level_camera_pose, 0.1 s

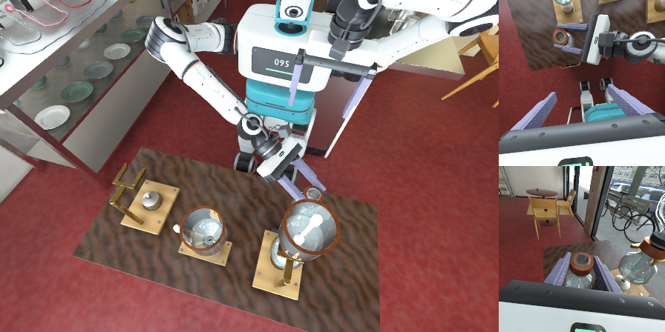R 190 564 242, 69 45 -56, -63 0 -78, 55. L 185 403 422, 0 100 0, -96 0 29, 128. Base. Camera 721, 2 86 51, 100 -2 0
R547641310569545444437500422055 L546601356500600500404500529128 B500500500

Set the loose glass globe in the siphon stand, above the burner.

R535639312562545436428500431045
